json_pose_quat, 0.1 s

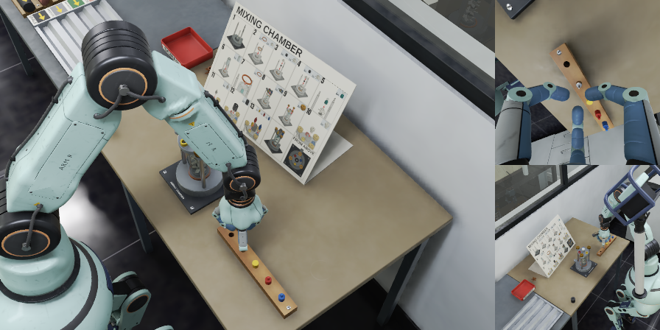R 343 -132 87, -1 1 -100, 50 -87 -1, 26, tips 0 -21 132, 18 10 133, -18 11 133. Base. Camera -9 -684 1235, 33 49 -81, 82 -57 -1
{"arm": {"position": [0.343, -0.132, 0.087], "rotation": [0.007, -0.967, -0.256, 0.003], "gripper": 0.026, "thumb": [0.000, -0.021, 0.132], "index": [0.018, 0.010, 0.133], "middle": [-0.018, 0.011, 0.133]}, "base": [0.000, 0.000, 0.000]}

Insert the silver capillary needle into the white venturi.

{"arm": {"position": [0.341, -0.140, 0.057], "rotation": [0.002, -0.967, -0.256, 0.002], "index": [0.019, 0.010, 0.133]}}
